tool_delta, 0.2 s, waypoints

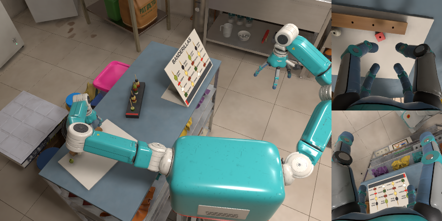R 436 878 885, 0 100 0, -99 0 12, 126, tips 0 -73 123, 72 0 123, 0 72 123, -72 0 123. L -454 1190 857, 1 100 1, -22 -1 97, 44, tips 0 29 124, 28 0 124, 0 -28 123, -28 0 123. Base. Camera 1313, -4 78 62, 100 5 0

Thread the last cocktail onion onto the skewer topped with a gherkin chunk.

R500500500500500500500 L578438522500500496503t500500500i501500500m500498500r499500500 B500500500
